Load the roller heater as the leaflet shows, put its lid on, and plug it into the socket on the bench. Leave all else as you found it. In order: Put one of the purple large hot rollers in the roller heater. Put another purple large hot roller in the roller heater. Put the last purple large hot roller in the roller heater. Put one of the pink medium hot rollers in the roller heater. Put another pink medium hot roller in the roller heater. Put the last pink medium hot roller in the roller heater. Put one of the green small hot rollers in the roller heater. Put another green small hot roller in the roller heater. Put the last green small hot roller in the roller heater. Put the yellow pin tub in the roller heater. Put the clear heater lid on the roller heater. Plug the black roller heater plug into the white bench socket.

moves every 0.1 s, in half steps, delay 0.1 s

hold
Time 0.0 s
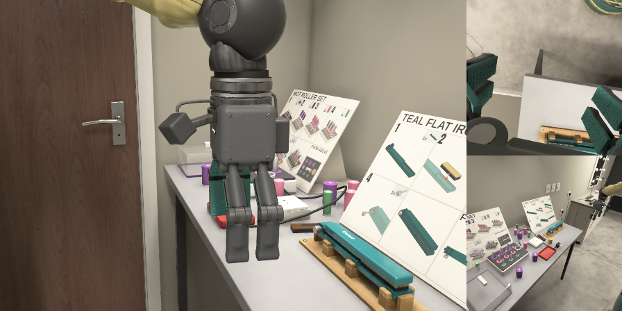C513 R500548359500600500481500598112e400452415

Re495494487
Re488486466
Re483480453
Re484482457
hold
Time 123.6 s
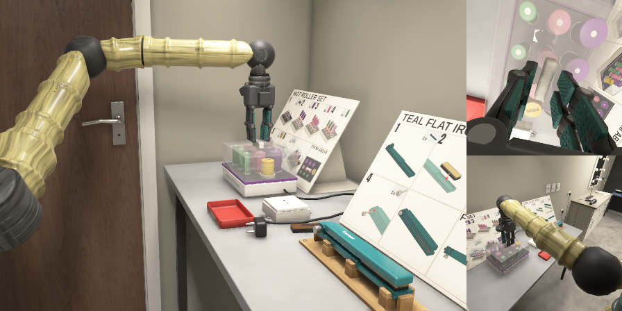C513 R516555557500600501595500532030e396500545

R506490437516472506505e522448458
R508504430516470508500e529448455
R508504430515468509500e537448452
R507504428515468509500e542450450
R507506428514470512504e548454448
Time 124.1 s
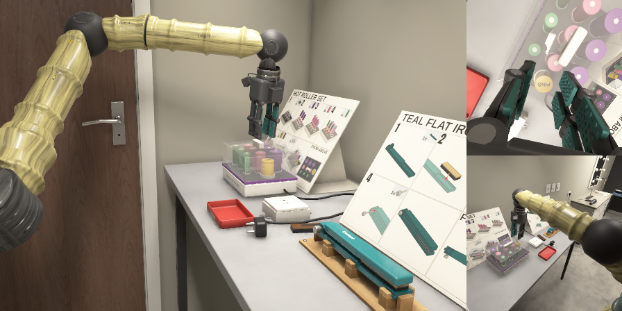C513 R518551540491599513583500555035e403486533

R507508428514470512500e554458447
R508512430512468512500e556462447
R506514430512468512500e559468445
R505516429511470515504e561472444
R507518428511470515500e564478445
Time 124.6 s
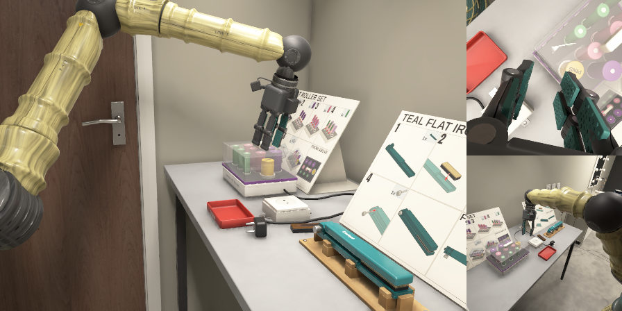C513 R520554521475595521564499577039e417474519

R507520428509470516500e567482446
R505524429509470516500e565488449
R505528429507468517504e566494451
R507530428505468517500e567502453
R507532428505470517500e566506455
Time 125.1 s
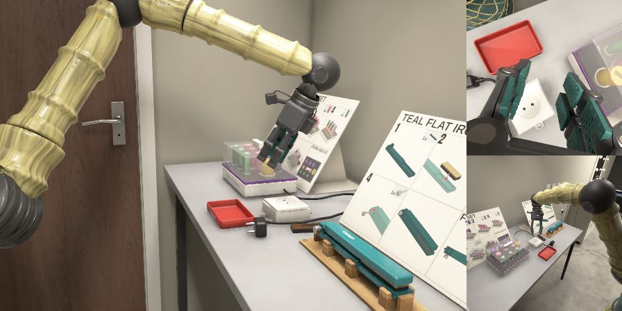C513 R522560501455587519539500592047e435470504

R507534428505470517500e563510459
R505536429502468516504e562514461
R505536429502468516500e561516464
R505536429501468517500e558520467
R506538430501470517500e556524473
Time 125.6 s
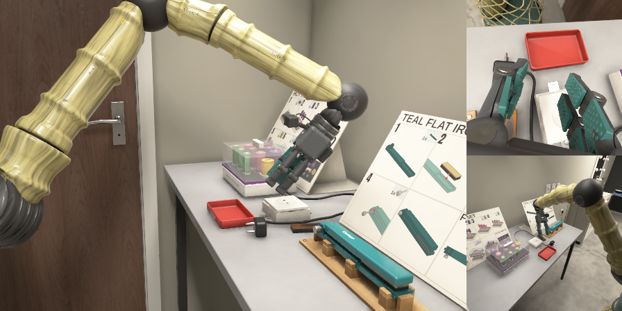C513 R524570482438578507511499599051e453473493

R505542439500474515500
R504540462498484510500
R500534485497492503503
R498518496
hold
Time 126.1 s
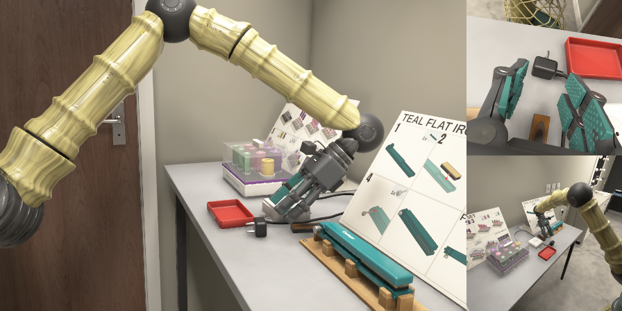C513 R526581469429570494492500600052e464479488

hold
R498498501
hold
hold
hold
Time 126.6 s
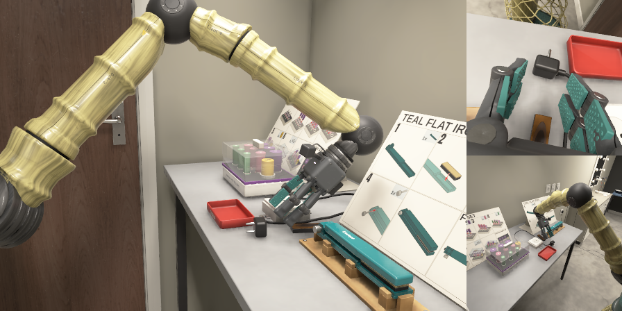C513 R526581469429571494491500600054e464479488

hold
R487508499
R473518498
R469522498
R471524499
R473524498
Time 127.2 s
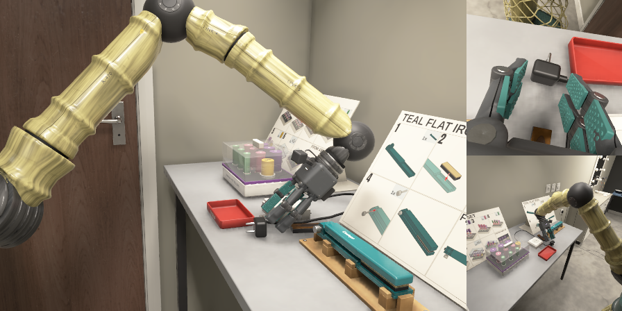C513 R521585468429571494491500600054e463478489

R478518498
R487508499
hold
hold
R498500501500500500460
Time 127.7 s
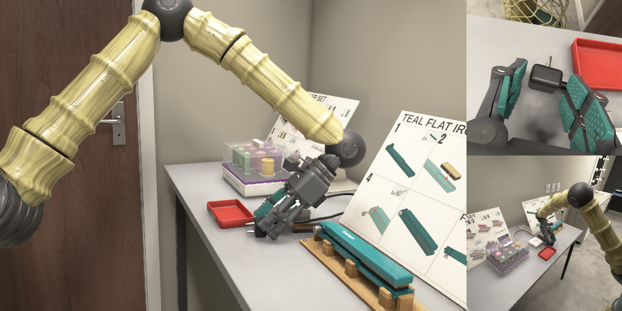C513 R517589468429571494491500600054e462478490

R498498501500500500460
R497498499500500500460
R499500498500500500490
R500500500500500500490
R498500501500500500490
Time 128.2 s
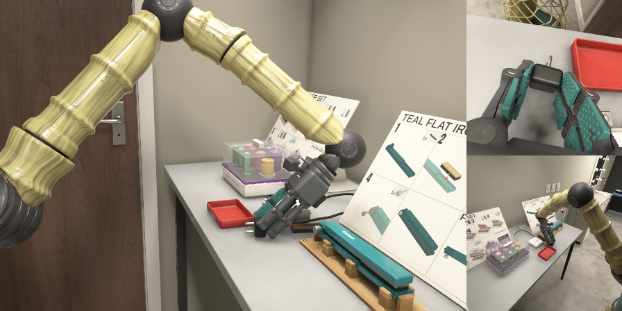C513 R517589468429570494491500600039e462478490

R498500501500500500490
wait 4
R500484500
R500466500499498498500e482486503
R499446503501492491500e464474506
R501440508503484486500e448466506
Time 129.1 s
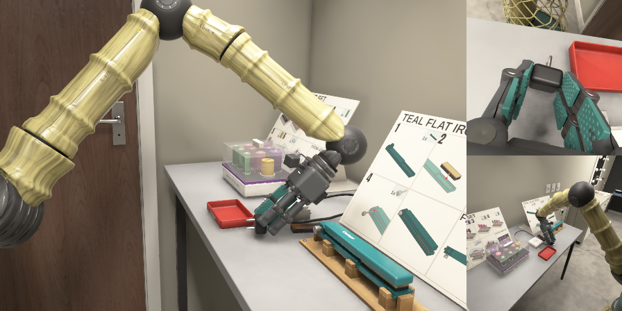C513 R518585468430571493491500600039e460476490

R504454509503476481500
R506472510503472477500
R510482513505472476500
R508482514507472475500
R507480512510472476500
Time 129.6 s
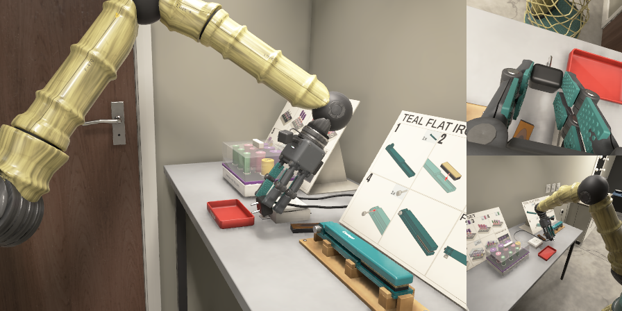C513 R519575471446582483470500595039e447468491

R507480512510472476500
R510482513512472478500
R508482514512472478500
R507482512513474479500
R508482514515472479500e457472475
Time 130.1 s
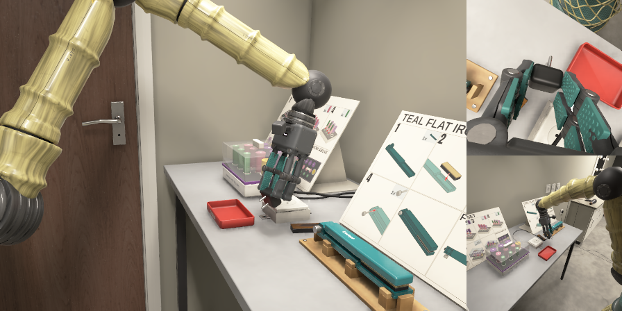C513 R522571474469593481446499584039e434459486

R508484514516472480500e456480492
R506486515516472480500e458484498
R508488514518472482500e461486499
R508488514519472483500e465490504
R508490514519474483500e469494504
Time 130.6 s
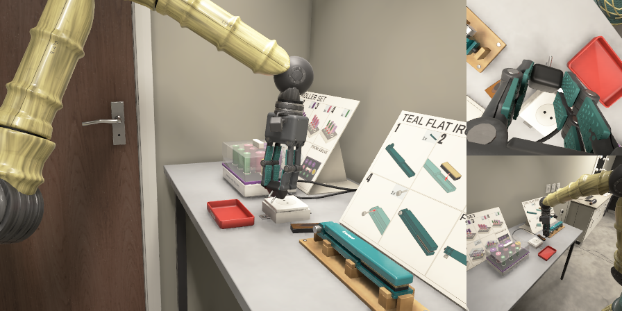C513 R524567478491599490425500567039e423454483

R507490517520474485500e475494502
R506490515522472486500e482494494
R508494514522472486500e489492489
R508496514523472488500e494492485
R506496515521472489500e502494484
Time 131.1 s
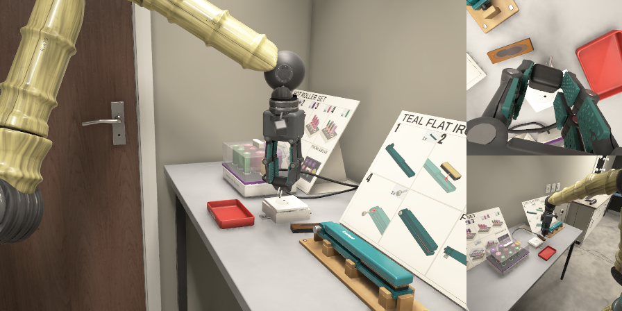C513 R527565482504600509411500545039e417452483

R506496515522472491500e508494482
R506496515525472492500e515496479
R506500515526472494500e522498480
R506502515526472494500e528502484
R506502515524474496500e532506489
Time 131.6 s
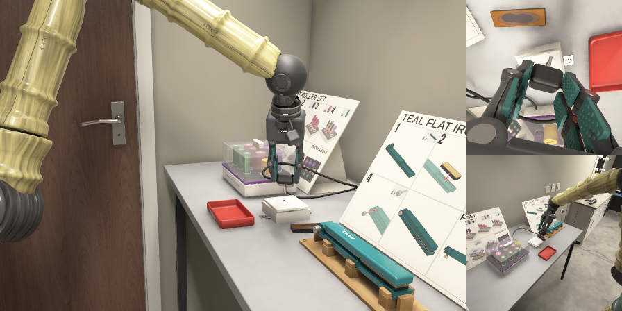C513 R528565486506595532402500520039e420451479

R505502513525474498500e538510493
R506502515525472498500e544514497
R506502515526472500500e546518502
R504502516525472503500e552522506
R504504514525472503500e556526509
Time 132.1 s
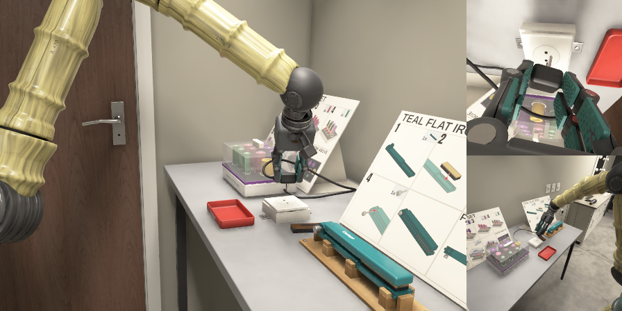C513 R530565490497585553400500494039e431454478

R505506513525472503500e558528504
R505512513524474505500e560530499
R504522509517482504500e551532513
R500528506510492502500e534524514
R499518503
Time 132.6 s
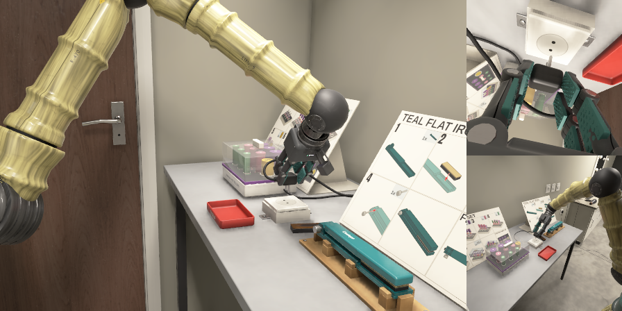C513 R532569494480572566404500471039e445462481

R497504499
hold
hold
hold
hold
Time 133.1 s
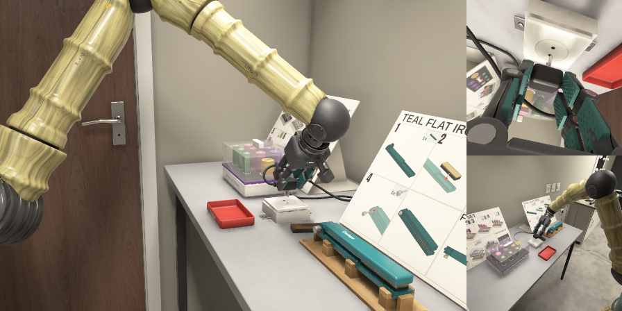C513 R532571494479571567405500470039e447464482

hold
R498504501
R498512501
R498516501
R497516499501498502500
R499516498
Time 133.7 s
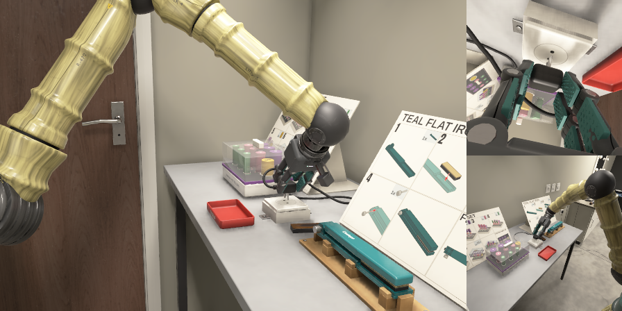C513 R532573494479571567405500470039e448464482

R500514500e509508505
R500510500
hold
R499500498499502498500
hold
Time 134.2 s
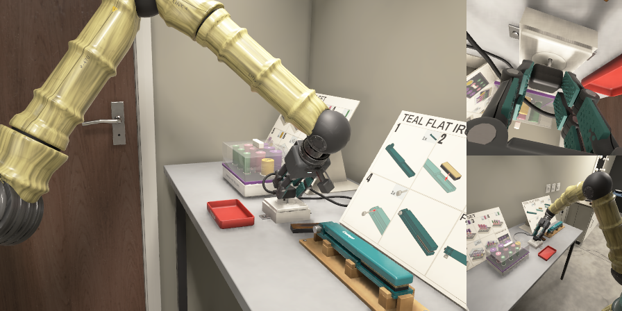C513 R532576494477570567405499469039e451466482

R499502498
R499508498
R499516498
R499524498
R500526500
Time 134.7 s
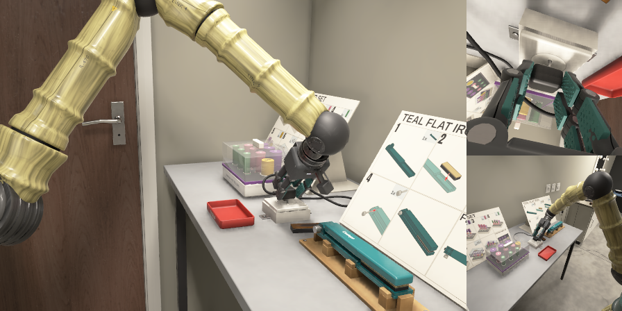C513 R531577494478570568405500469039e451466481

R499526498e511510511
R500530500
R500530500
R499524498
hold
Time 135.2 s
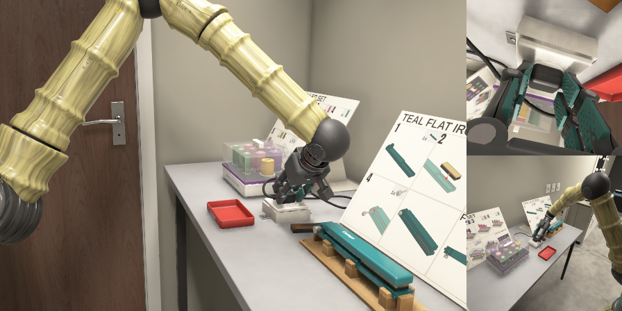C513 R532580494478569569405500469039e453467481

hold
R499516498
R499508498
R499500498
R499492498
R499490498
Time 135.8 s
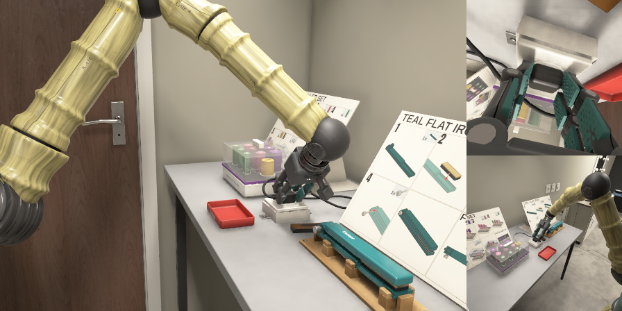C513 R532580494478570568405500469039e452466481

hold
hold
R499496498
R499498498500500500511e500504506
R499500498
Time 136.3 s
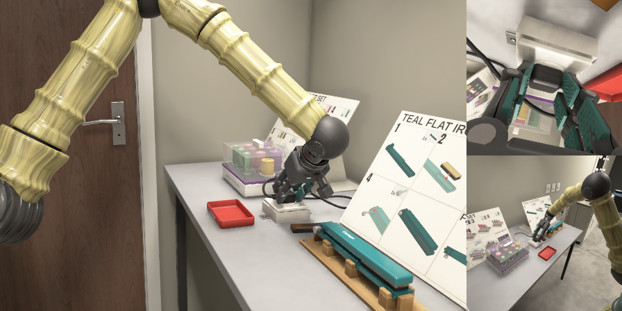C513 R532580494478571567405499469040e452466481

hold
hold
hold
R501498491
R504498479500500500496
R508496468
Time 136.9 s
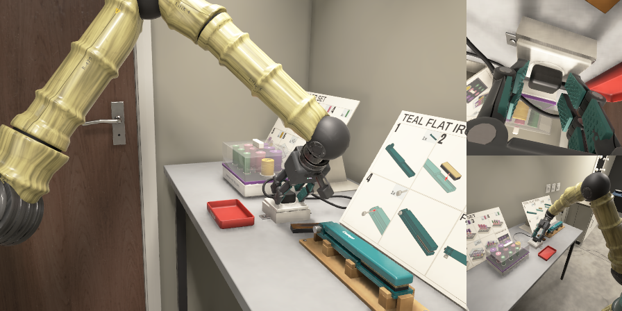C513 R532580494478571567405499469050e452467482

R510496466500500500475e512500486
R511494465e512502488
R512494460500500500487e515502483
R514494451e516502476
R515488446e517500473
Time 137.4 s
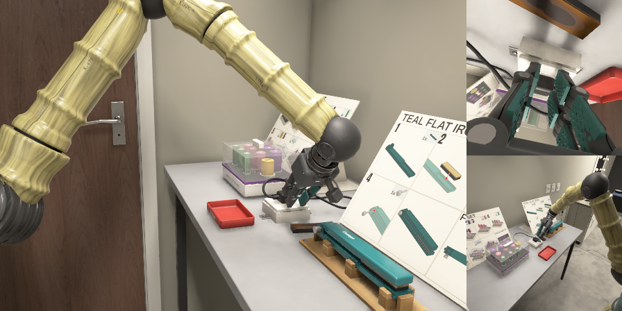C513 R535578484478571567405499469021e456467477

R515470448e506494474
R514450455500500500504e494488476
R512432460e485484480
R509424464500500500518e482482482
R510424466e481482480
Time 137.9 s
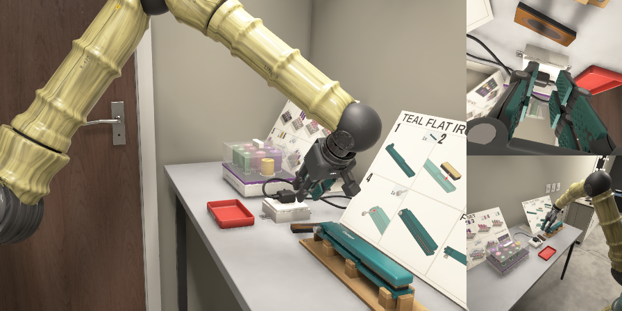C513 R539568471478570567405499469025e456465470

R508428468500500500513e483484481
R507442475e487486484
R504460483e493492488
R501482493
hold
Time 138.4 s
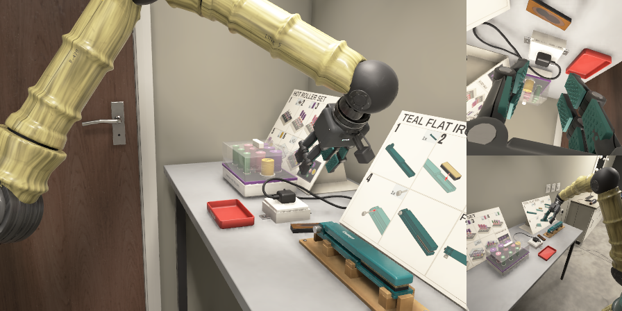C513 R541552463478571567405499470050e452461466

hold
hold
R499498498
hold
hold
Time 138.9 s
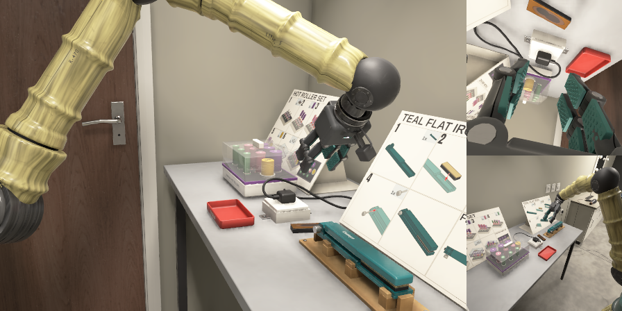C513 R542551463478571567405499470050e452461465

hold
hold
hold
hold
hold
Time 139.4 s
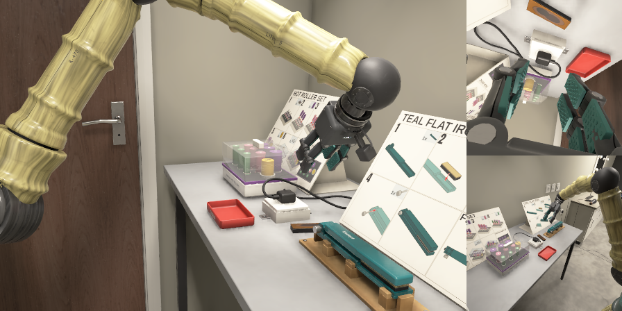C513 R542551463478571567405499470050e452461465

hold
hold
hold
hold
hold
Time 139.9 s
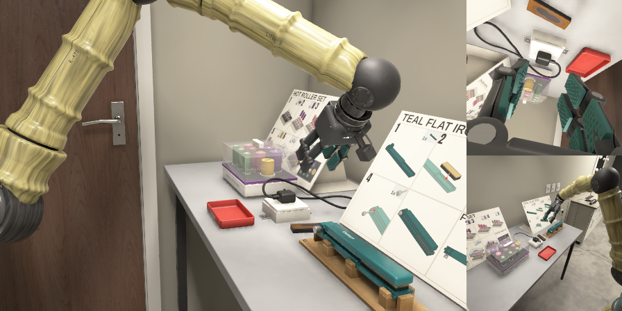C513 R542551463478571567405499470050e452461465

done
